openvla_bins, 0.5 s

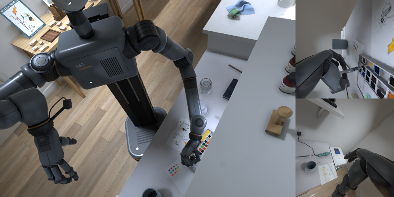R -242 195 594, 22 52 82, 17 81 -56, 96, tips 17 -13 122, 29 106 123, 6 107 125, -18 107 121. L 232 337 934, 40 91 12, 89 -42 21, 1, tips 17 -33 108, 25 -57 109, 6 -44 69, -13 -41 62. Base. Camera 1796, -22 -52 -82

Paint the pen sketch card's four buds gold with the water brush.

128 128 128 128 128 128 255 128 128 128 128 128 128 128 128 128 128 128 128 131 129 133 128 128 128 1 128 128 128 128 128 128 128 128 128 128 128 128 128 128 128
